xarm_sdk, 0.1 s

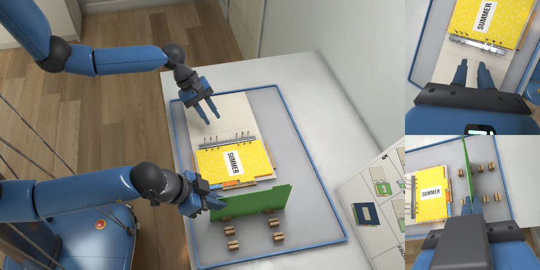R 605 -80 111, 67 16 -72, 22 -98 -1, 5. L 579 234 79, 50 -31 -81, -84 -39 -37, 26. Camera 602 -488 888, -5 63 -78, 100 4 -3
right.set_servo_cartesian([604.9, -80.5, 110.8, -179.4, -43.8, 12.4])
right.set_gripper_position(48)
left.set_servo_cartesian([579.1, 234.4, 78.6, -155.1, -27.2, -77.2])
left.set_gripper_position(239)

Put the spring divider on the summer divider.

right.set_servo_cartesian([604.8, -79.6, 130.4, -178.7, -44.3, 11.8])
right.set_gripper_position(0)
left.set_servo_cartesian([579.3, 234.3, 78.4, -155.1, -27.1, -77.2])
